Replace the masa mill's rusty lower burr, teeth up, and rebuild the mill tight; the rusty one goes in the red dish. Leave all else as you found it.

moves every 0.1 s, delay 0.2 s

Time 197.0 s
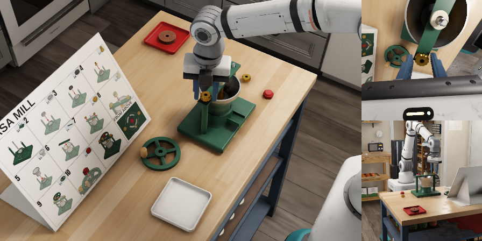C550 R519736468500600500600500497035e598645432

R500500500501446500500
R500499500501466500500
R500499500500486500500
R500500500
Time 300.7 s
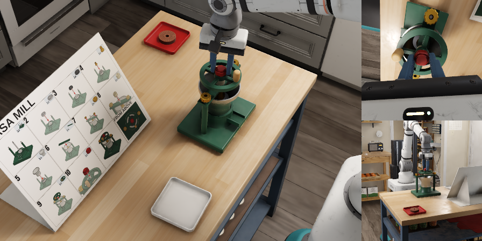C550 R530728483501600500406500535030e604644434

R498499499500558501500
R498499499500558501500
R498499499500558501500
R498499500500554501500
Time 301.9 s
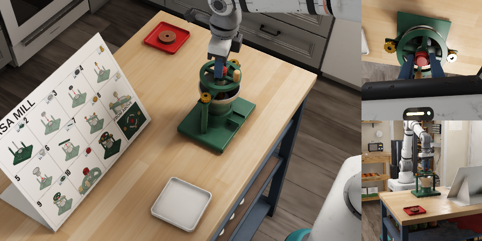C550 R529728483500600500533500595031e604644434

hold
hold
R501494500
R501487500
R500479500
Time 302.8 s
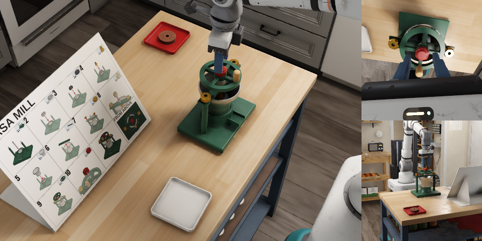C550 R529720483500600500532500595043e605643433

R544463473500466500500
R545475472500469500500
R541486474500473499500
R529498482500480499500
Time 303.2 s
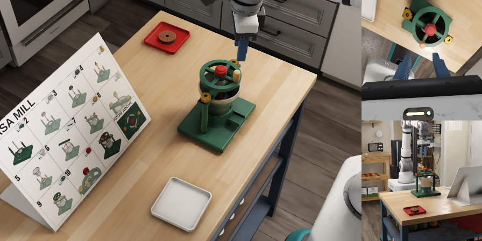C550 R542704475500600501493499600043e619640424

R517506489499487499500
R507507495499494499500
hold
R500500500
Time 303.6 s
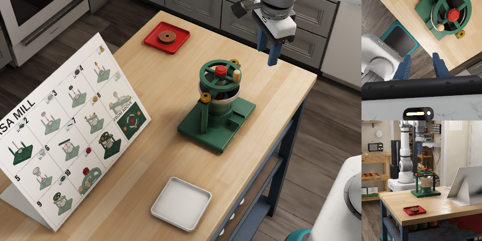C550 R555701466500600500464500593043e632640416

R500500501500500500500
hold
R500500500
hold
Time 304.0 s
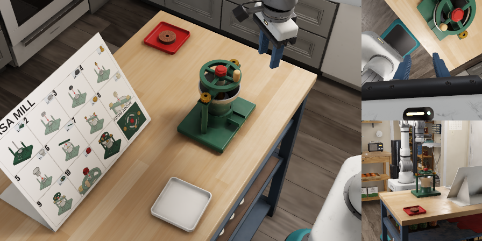C550 R555702466500600500462500593043e632640415

hold
hold
hold
hold
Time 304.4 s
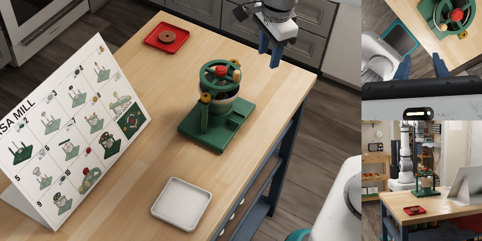C550 R555702466500600500462500593043e632640415

hold
hold
hold
hold
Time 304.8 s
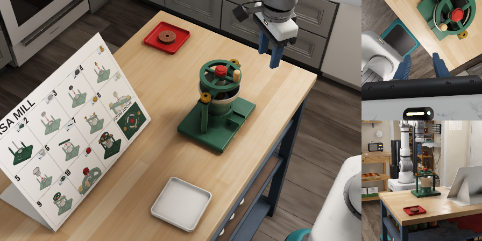C550 R555702466500600500462500593043e632640415

done
